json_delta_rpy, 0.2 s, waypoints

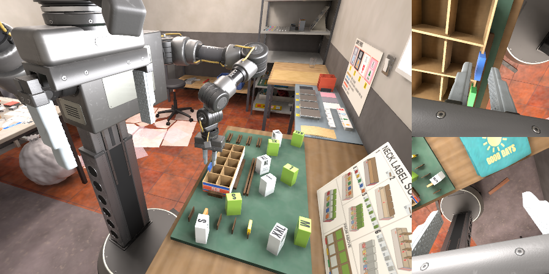R 520 -362 513, 0 0 -100, 0 -100 0, 110. L 371 123 95, 0 0 -100, -98 -21 0, 24. Base. Camera 746 -505 648, -46 73 -51, 85 52 -1

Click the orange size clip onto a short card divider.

{"right": {"position": {"x": 0.1, "y": -0.1, "z": -0.1}}, "left": {"position": {"x": 2.3, "y": -3.9, "z": 11.5}, "rotation": {"roll": 0.2, "pitch": 0.0, "yaw": -0.1}}, "base": {"forward": 0.1, "left": 0.0, "turn_left": 0.0}}
